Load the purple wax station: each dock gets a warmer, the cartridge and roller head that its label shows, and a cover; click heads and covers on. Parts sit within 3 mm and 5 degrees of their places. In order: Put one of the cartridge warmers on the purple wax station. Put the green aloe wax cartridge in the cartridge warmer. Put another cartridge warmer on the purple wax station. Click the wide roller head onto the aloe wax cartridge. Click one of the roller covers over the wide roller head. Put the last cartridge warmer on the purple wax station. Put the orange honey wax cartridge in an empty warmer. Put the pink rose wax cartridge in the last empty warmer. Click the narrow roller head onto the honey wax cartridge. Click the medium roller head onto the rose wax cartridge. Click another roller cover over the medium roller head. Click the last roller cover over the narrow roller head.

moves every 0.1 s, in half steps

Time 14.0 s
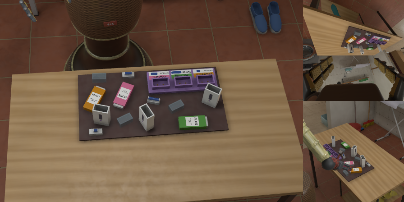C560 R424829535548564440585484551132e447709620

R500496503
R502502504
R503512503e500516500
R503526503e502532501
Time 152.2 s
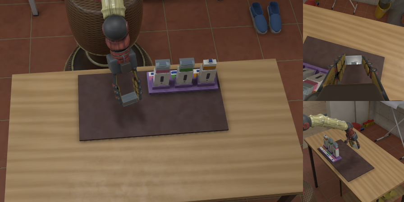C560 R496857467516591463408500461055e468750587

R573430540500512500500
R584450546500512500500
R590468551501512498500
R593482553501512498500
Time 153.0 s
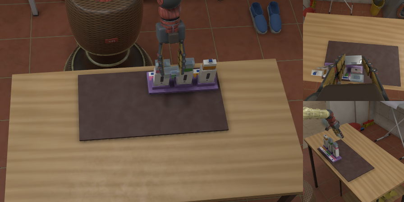C560 R535845489508592461402500479055e479746601

R593496553501510498500
R595494555500510497500
R595496555498510499500
R595496555500508500500
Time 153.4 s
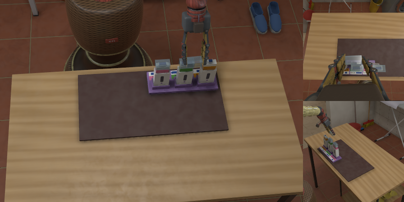C560 R556845500505591460401500487055e486747602

R590498551501508498500
R565512538
R533526522501502498500
R510524510
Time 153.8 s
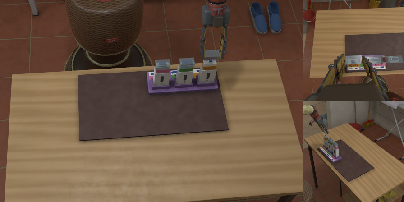C560 R571848508503592460400499491055e494750601

R500514503
hold
hold
hold
hold
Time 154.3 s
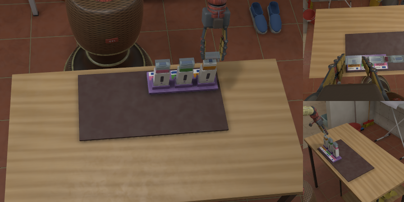C560 R571850509504592461400500491055e495750601

hold
R496498502
hold
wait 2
R497498503498500499500
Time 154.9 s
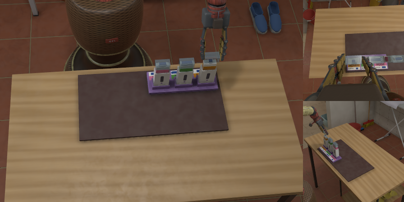C560 R571851509504592460400500491055e495750601

R495502506
R495504509498502499500
R496504507
R496504505
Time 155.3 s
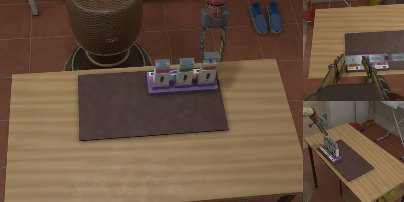C560 R571852510504591460400501492055e494750602

R497506503
R496506502498500499500
R497506500
R499506502
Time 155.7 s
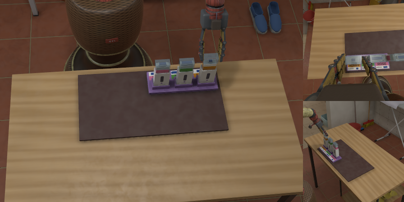C560 R571854510504591459400501492055e494750602

R497506503
R497506503
R499506502
R499508502
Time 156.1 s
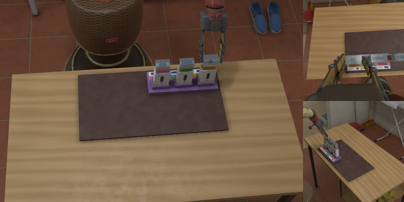C560 R571857510504591459400501492055e495751601

R499508502500498500500
R496508502
R496506502
R497506503
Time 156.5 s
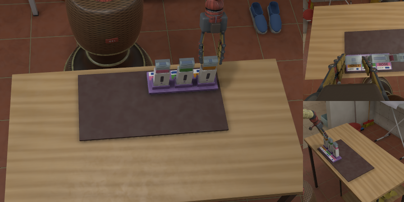C560 R571859510505591459400501491055e495752601

R497506503
R497512503
R496516502502500501500
R496520502
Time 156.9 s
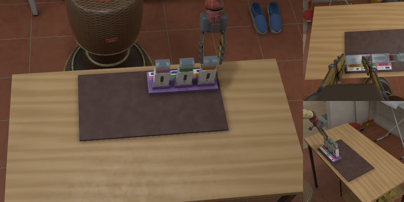C560 R571859510505591459400501491055e496752601

R495524503
R495526503502500501500
R495530503
R498498499500500500500
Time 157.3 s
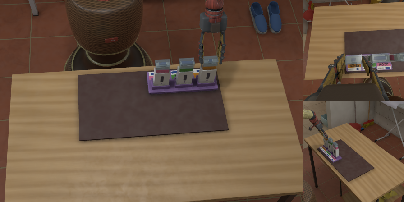C560 R571859510505591458400501491055e496752600

R498498499502500501500
hold
R495498503
hold
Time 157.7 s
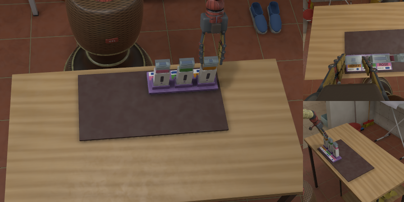C560 R571859510504591459400501491055e496752600

hold
hold
R496498502502500501515
hold
hold
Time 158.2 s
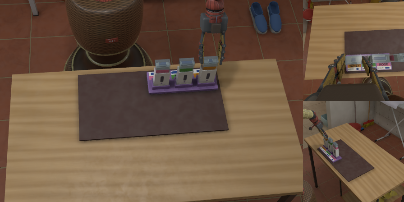C560 R571859510504591459400501491055e496752600

hold
hold
hold
hold
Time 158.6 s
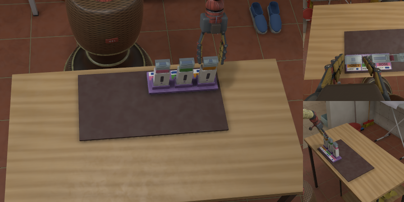C560 R571859510504591460400500491071e496752600

hold
R497490503
R497470510
R493446518500500500540
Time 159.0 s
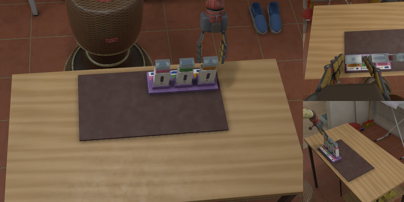C560 R571857511504591459400500491070e495751601

R487420525500500500540
R480406530500500500540
R475396534500500500540
R472402531500500500540
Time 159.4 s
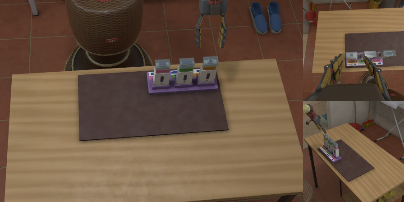C560 R567839517504591459400500490073e487745609

R477420525500500500540
R483448517502500501540
R491474508502500501540
R496490502500502500535
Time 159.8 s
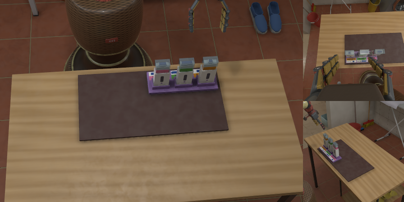C560 R564827520504591459401500490106e482742614

R499496502
R497496503500500500500
hold
hold
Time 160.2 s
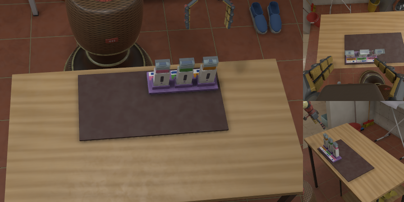C560 R564827520504591459400500490132e482742614

hold
hold
hold
hold
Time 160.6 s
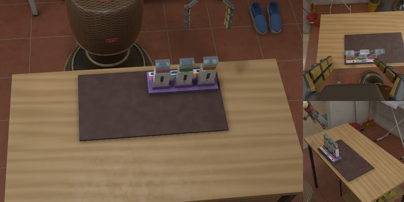C560 R564827520504591459400500490132e482742614

hold
hold
hold
hold
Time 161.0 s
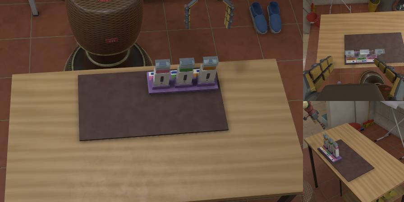C560 R564827520504591459400500490132e482742614

done
